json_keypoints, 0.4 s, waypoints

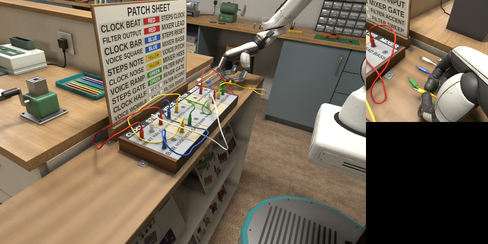R 547 -162 29, -8 41 -91, 98 20 0, 0, tips 24 54 155, 26 79 157, 9 62 96, -14 59 85, -31 57 77. Base. Camera 245 830 421, 40 -76 -51, -87 -50 6
{"arm": {"points": [556.9, -211.2, 138.0, 537.4, -164.0, 28.9, 557.0, -160.0, 29.0], "thumb": [24.2, 53.8, 154.7], "index": [26.0, 79.0, 157.0], "middle": [9.3, 62.4, 95.8], "ring": [-14.4, 58.5, 85.3], "little": [-30.9, 56.9, 77.2]}, "base": [0.0, 0.0, 0.000]}

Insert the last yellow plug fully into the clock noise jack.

{"arm": {"points": [552.1, -216.6, 165.9, 538.4, -174.1, 54.1, 558.0, -170.5, 54.8], "thumb": [25.2, 57.8, 152.8], "index": [27.0, 75.0, 155.0], "middle": [9.3, 62.4, 94.9], "ring": [-14.4, 59.5, 84.3], "little": [-29.9, 57.9, 76.2]}, "base": [0.1, 0.1, 0.000]}
